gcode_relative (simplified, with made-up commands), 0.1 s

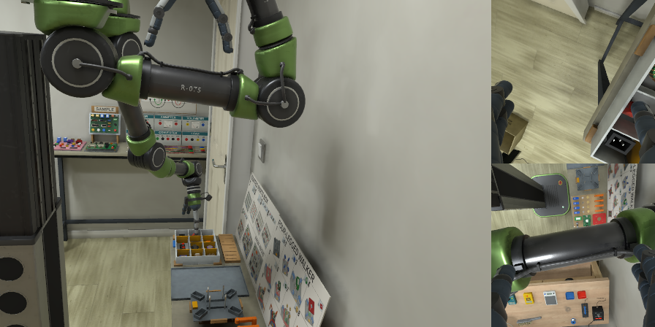R 274 -202 1619, 0 0 -100, 100 0 0, 126, tips 0 -75 146, 12 74 147, -12 74 147. L 346 590 851, -6 20 -98, 27 -94 -21, 126, tips 0 75 146, 12 -74 146, -12 -74 147. Base. Camera 235 -981 1625, 20 93 -30, 98 -18 8

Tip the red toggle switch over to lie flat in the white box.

T2 G91 G1 X0.4 Y0.2 Z0.2
